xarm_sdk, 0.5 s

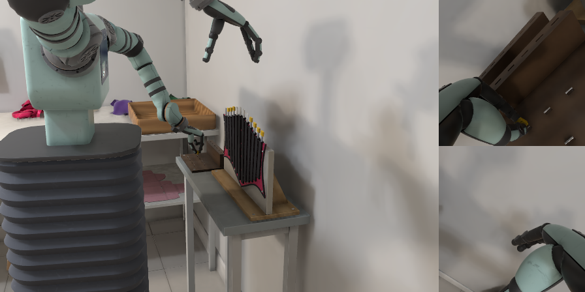R 359 -334 483, 0 0 -100, 100 0 0, 81, tips 13 -10 103, 18 89 104, 3 90 105. L 366 486 25, 9 2 -100, -98 -19 -9, 0, tips 13 -31 104, 14 -46 105, 6 -37 58. Base. Camera 201 -1249 581, 14 95 -29, 99 -15 0
right.set_servo_cartesian([358.7, -333.8, 483.3, -179.9, -0.1, 90.0])
right.set_gripper_position(850)
right.move_thumb(12.6, -10.4, 103.3)
right.move_index(17.8, 89.0, 104.3)
right.move_middle(3.4, 89.6, 105.3)
left.set_servo_cartesian([366.0, 486.0, 25.3, -174.6, 0.0, -78.9])
left.set_gripper_position(0)
left.move_thumb(13.1, -31.3, 103.8)
left.move_index(13.6, -45.9, 105.3)
left.move_middle(5.7, -36.6, 57.7)
base.move(0.0, 0.0, 0.0)

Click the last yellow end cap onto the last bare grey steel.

right.set_servo_cartesian([358.9, -333.9, 483.2, -179.9, -0.1, 90.0])
right.move_thumb(12.6, -10.3, 103.3)
left.set_servo_cartesian([366.6, 485.2, 126.5, -174.7, 0.0, -78.9])
left.move_thumb(13.8, -36.1, 102.4)
left.move_index(14.6, -42.0, 103.8)
left.move_middle(5.7, -36.5, 56.4)
base.move(0.0, -0.1, 0.0)
